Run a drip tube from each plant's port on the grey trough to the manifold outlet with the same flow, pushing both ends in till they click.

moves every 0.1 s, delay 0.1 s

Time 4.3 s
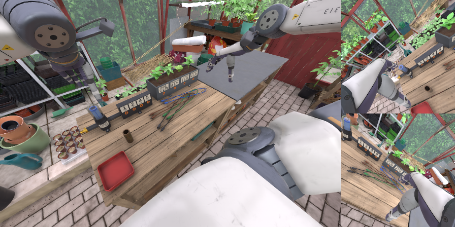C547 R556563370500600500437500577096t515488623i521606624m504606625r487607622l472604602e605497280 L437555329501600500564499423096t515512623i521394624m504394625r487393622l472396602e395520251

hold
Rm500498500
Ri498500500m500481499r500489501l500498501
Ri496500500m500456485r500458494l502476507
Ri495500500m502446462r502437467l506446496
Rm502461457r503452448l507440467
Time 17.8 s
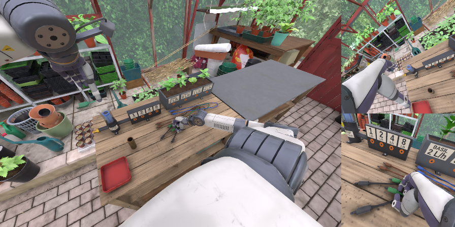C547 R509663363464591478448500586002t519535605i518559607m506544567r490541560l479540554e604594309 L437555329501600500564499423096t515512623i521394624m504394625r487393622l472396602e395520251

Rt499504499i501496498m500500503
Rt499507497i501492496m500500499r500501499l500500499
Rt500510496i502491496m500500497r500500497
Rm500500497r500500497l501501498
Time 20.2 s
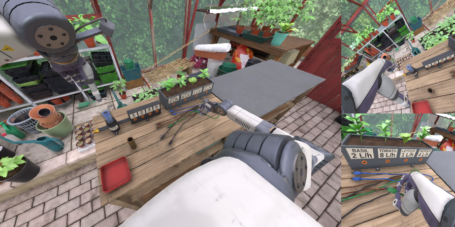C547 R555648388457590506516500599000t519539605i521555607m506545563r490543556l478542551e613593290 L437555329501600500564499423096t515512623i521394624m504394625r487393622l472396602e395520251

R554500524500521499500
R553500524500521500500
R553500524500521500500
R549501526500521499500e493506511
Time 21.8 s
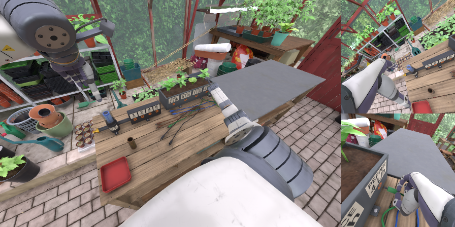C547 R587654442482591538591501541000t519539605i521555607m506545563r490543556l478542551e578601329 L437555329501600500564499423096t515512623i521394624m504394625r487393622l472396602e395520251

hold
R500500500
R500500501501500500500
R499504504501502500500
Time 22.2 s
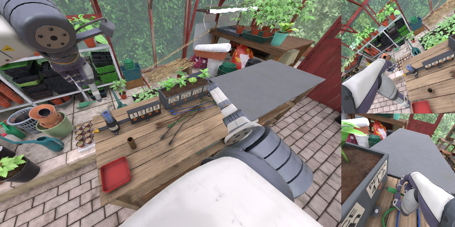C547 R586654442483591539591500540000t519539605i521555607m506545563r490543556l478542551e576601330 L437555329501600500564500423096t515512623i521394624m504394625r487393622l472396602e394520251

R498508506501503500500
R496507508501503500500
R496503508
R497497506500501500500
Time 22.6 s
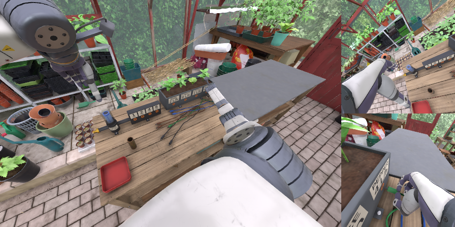C547 R586656444484590540593500537000t519539605i521555607m506545563r490543556l478542551e573601332 L437555329501600500564499423096t515512623i521394624m504394625r487393622l472396602e395520251

R498493503
R498491503
R496492505t501510495i500491495
R494494507
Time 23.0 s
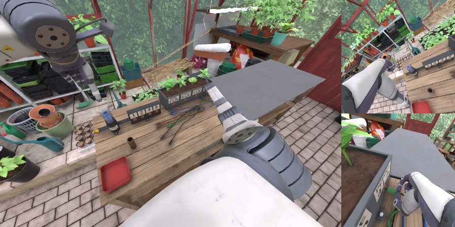C547 R585655446484590540593500537000t517539605i521555607m506545563r490543556l478542551e571600334 L437555329500600500564500423096t515512623i521394624m504394625r487393622l472396602e394520251

R492496508
R490497509
R487497511
R485497513
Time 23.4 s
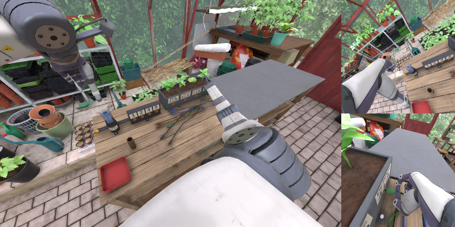C547 R585654447485591540593500536000t518539605i524555607m506545563r490543556l478542551e569598336 L436555330500600500564500423096t515512623i521394624m504394625r487393622l472396602e394520252

R483497514
R480497515
R477497515
hold
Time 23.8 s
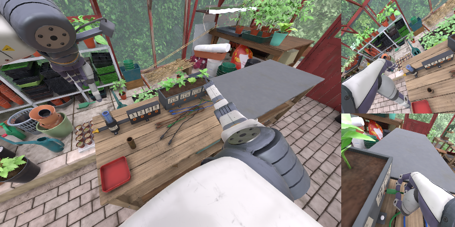C547 R584654448486591539594500534000t518540604i524555606m506545563r490543556l478542551e566597339 L436554330500600500564500423096t515512623i521394624m504394625r487393622l472396602e393521252

R477496515
hold
hold
R476495514
R475495514
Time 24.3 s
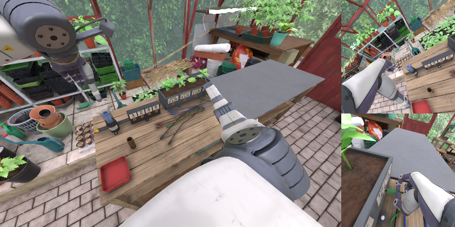C547 R584654448486591540594500534000t518540604i524555606m506545563r490543556l478542551e565597339 L436554330500600500564500423096t515512623i521394624m504394625r487393622l472396602e393521253

R474494514
R476495513
hold
R477494514
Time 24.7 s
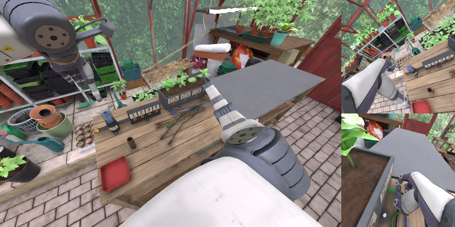C547 R583654448486591540594500534000t518540605i524556607m506545563r490543556l478542551e565597339 L436554330500600500564500423096t515512623i521394624m504394625r487393622l472396602e393521252

hold
hold
R484495510
R490497505
R496498501
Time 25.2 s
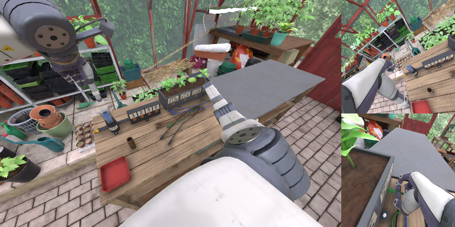C547 R583654448485591540594500534000t518540605i524556607m506545563r490543556l478542551e565598338 L436554330500600500564500423096t515512623i521394624m504394625r487393622l472396602e393521252

R500500498
R500500498
R499500498
hold
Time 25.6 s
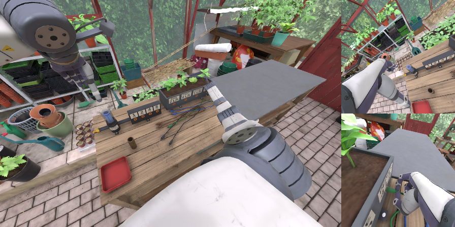C547 R585654446484590541593500536000t519540605i525556608m506545563r490543556l478542551e571599334 L437555329501600500564499423096t515512623i521394624m504394625r487393622l472396602e394520251

hold
hold
Rt500507495i495490494r500500501l500500501
Rt499500498i494498497m500499505r500499504
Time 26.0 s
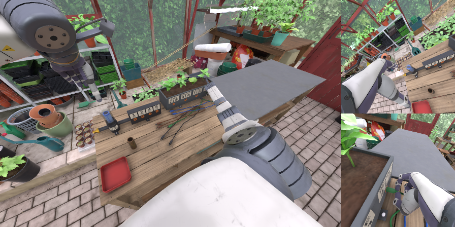C547 R585654446484590541593500537000t519540605i523555608m506545563r490543556l478542551e571599334 L437555329501600500564499423096t515512623i521394624m504394625r487393622l472396602e395520251

Rt499492500i495506499m500500506r500498508l501498504
R502501498t499489502i498509500m500498508r500499506l501498507
Rt499490503i498509501m500500504r500500503l501498506
Rt500495501i500504501m500500502r500500502l500499504
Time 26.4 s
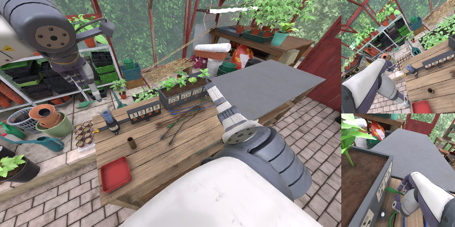C547 R585654446484590540593500537007t518531606i518562607m506543571r490541563l479540557e571599334 L437555329501600500564499423096t515512623i521394624m504394625r487393622l472396602e394520251

Rt500499500i500501500m500500502r500500502
Rm500500503
Rr500499501
Rr500499501
hold
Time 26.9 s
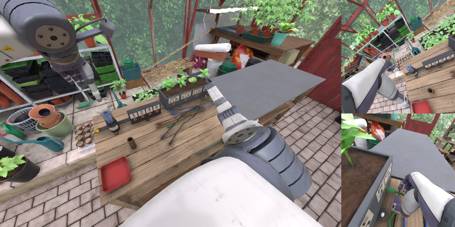C547 R585654446484590540593500537011t517529607i518565608m507543574r490540565l478539559e571599334 L437555329501600500564499423096t515512623i521394624m504394625r487393622l472396602e395520251

hold
R502488495500493500500t500502499i500498499
R504478488500486500500t501506498i501495498m500500498r500500498l501501499
R505477476500481500500t500502499i500498499m499500500r499500500l501500500
R501486466500480500500t501505498i501495498m500500498r500500498l500500498e553498461
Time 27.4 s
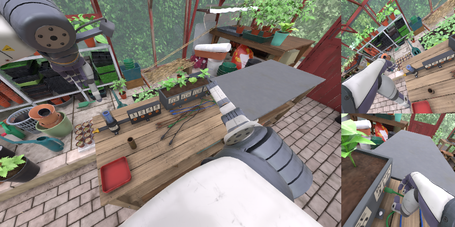C547 R586650444481590539590500545007t518531606i518563607m507543574r490540565l479539559e577600330 L437555329501600500564499423096t515512623i521394624m504394625r487393622l472396602e395520251

R497492461500480500500t500499500i500499500m500500501r500500501l500500501
R493495460500479500500t500503499i501496499m500500499r500501499l500500499
R488496462500479501500t499497502i499503502m500500502r500500502l500500501
R482498464500479501500
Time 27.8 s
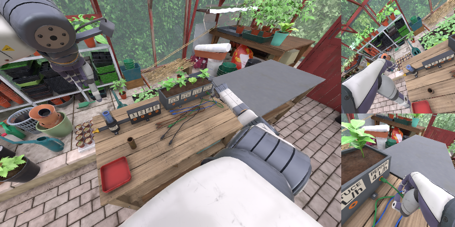C547 R584646430472590533575499566003t518534605i519559606m506543573r490540565l479539559e596599316 L437555329501600500564499423096t515512623i521394624m504394625r487393622l472396602e394520251

R477499467500480501500
R473501469500480500500t500499500
R470501470500479500500
R470501471499480500500e515488485
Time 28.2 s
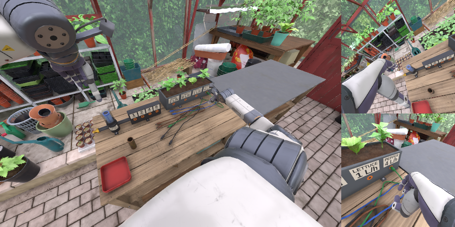C547 R574646415463590523551499586007t517531606i518562608m506543574r490540566l478539559e606597302 L437555329501600500564499423096t515512623i521394624m504394625r487393622l472396602e394520251

R470500470499480500500
R470500470500480500500
R470501470500479501500
R470501471500480501500
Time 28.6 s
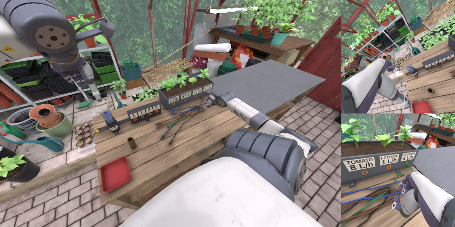C547 R564646404459590513529499596007t517531606i518563608m506543574r490540566l478539559e610593298 L437555329501600500564499423096t515512623i521394624m504394625r487393622l472396602e394520251

R470500471499480500500
R470501470499480500500
R470501470500480500500e508483502
R470501470500480500500e507483504
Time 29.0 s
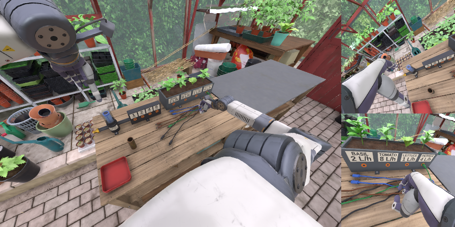C547 R552646392457590501502499600007t518531606i518563608m506543574r490540566l478539559e613589296 L437555329501600500564499423096t515512623i521394624m504394625r487393622l472396602e394520251

R469500470500479500500
R470500471499479500500
R470501471499479500500
R469500471500479500500
